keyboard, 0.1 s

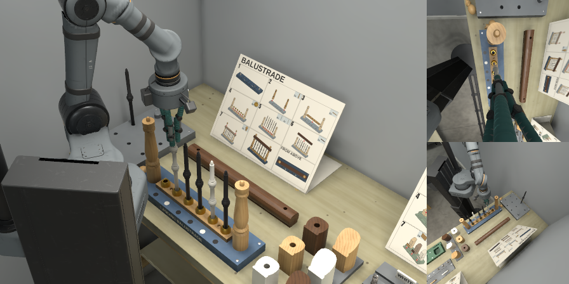R -122 973 1229, 1 100 3, 12 -3 99, 10. Base. Camera 2083, -1 63 78, 100 1 0

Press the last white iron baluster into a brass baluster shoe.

> f8 x10
